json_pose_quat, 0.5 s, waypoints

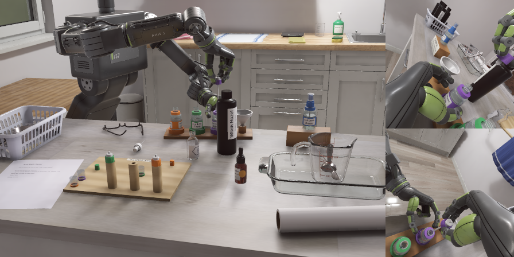R 589 -98 192, -5 5 -100, 29 96 3, 14, tips 15 32 124, 24 60 126, 6 61 125, -10 43 56, -22 42 51. L 579 -76 63, 40 -88 -26, -91 -41 -1, 50, tips 15 -15 125, 23 -79 126, 6 -79 125, -10 -41 66, -21 -39 60. Base. Camera 1337 -1301 512, -55 77 -32, 82 57 -3
{"right": {"position": [0.589, -0.098, 0.192], "rotation": [0.030, -0.148, -0.988, -0.021], "gripper": 0.014, "thumb": [0.015, 0.032, 0.124], "index": [0.024, 0.060, 0.126], "middle": [0.006, 0.061, 0.125], "ring": [-0.010, 0.043, 0.056], "little": [-0.022, 0.042, 0.051]}, "left": {"position": [0.579, -0.076, 0.063], "rotation": [0.328, 0.665, -0.430, 0.515], "gripper": 0.050, "thumb": [0.015, -0.015, 0.125], "index": [0.023, -0.079, 0.126], "middle": [0.006, -0.079, 0.125], "ring": [-0.010, -0.041, 0.066], "little": [-0.021, -0.039, 0.060]}, "base": [0.000, 0.000, 0.000]}

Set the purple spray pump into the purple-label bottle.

{"right": {"position": [0.589, -0.098, 0.171], "rotation": [0.034, -0.148, -0.988, -0.022], "gripper": 0.001, "thumb": [0.018, 0.052, 0.117], "index": [0.021, 0.046, 0.121], "middle": [0.006, 0.054, 0.122], "little": [-0.021, 0.042, 0.051]}, "left": {"position": [0.586, -0.094, 0.064], "rotation": [0.328, 0.666, -0.430, 0.515], "little": [-0.021, -0.039, 0.059]}}
